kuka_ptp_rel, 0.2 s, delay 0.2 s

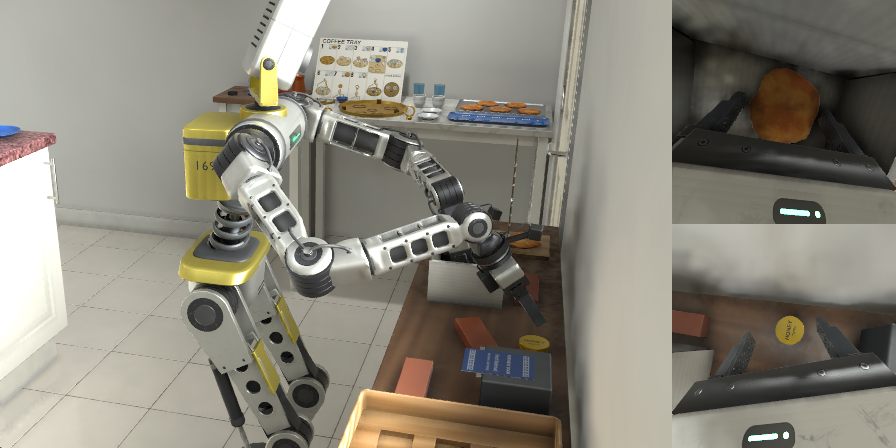R joints 51 46 -37 83 -123 71 5, 614 -321 93, 57 15 -81, 25 -97 0, 86. L joints 74 2 -86 73 -125 81 68, 522 -58 22, 35 -2 -94, -9 -100 -1, 104. Torso joints 415. Base. Camera 448 -1672 732, -14 93 -35, 99 15 2

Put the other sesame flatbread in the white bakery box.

R: PTP_REL {A1 0.02, A2 -0.02, A3 -0.01, A4 -0.06, A5 0.00, A6 0.00, A7 -0.03}
L: PTP_REL {A1 2.72, A2 0.58, A3 1.88, A4 2.49, A5 2.13, A6 3.39, A7 0.35}
